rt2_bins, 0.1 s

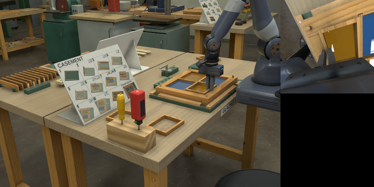R 284 182 71, 0 0 -100, 100 0 0, 9. Base. Camera -342 1530 642, 58 -73 -38, -79 -61 -4

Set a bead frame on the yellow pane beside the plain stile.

0 128 128 129 128 128 128 211 128 128 128
